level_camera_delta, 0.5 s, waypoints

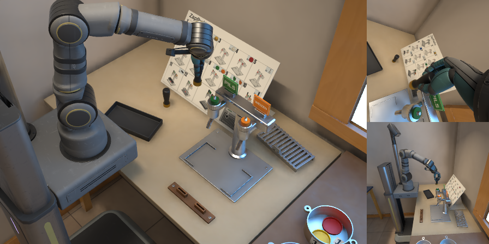R 52 864 1013, 0 100 -3, 17 3 99, 19, tips 13 23 104, 20 54 105, 5 54 106. Base. Camera 1198, 1 73 68, 100 -1 0

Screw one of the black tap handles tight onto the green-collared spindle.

R548489445503500500486t500511497i499495499m500493498 B500500500
